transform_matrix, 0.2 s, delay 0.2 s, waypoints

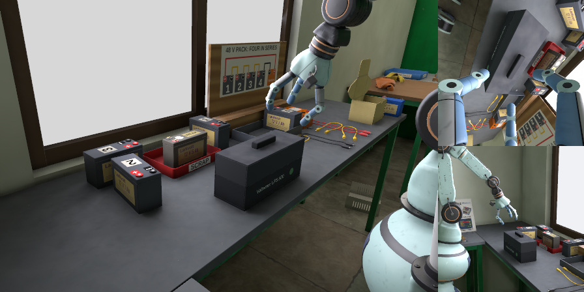R 313 9 247, 41 2 -91, 91 8 41, 84, tips 0 -50 147, 43 25 147, -43 25 147. Base. Camera -140 639 438, 69 -62 -37, -65 -76 4
matrix: -0.085 0.907 0.413 0.313 0.996 0.084 0.021 0.009 -0.015 0.413 -0.911 0.247; gripper: 0.084; thumb: 0.000 -0.050 0.147; index: 0.043 0.025 0.147; middle: -0.043 0.025 0.147
base: 0.000 0.000 0.000

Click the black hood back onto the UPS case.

done
